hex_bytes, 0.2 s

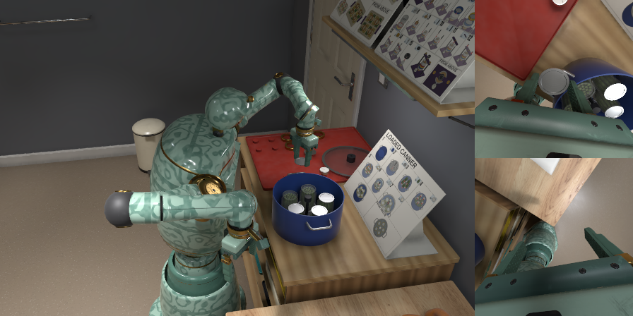R -3 905 853, 0 100 0, -57 0 -82, 110. L 238 927 1414, -1 100 1, 54 1 -84, 55. Base. Camera 1100, -1 54 84, 100 1 0

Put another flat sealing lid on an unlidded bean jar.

800800800800800800000706A58807800800800891800800800
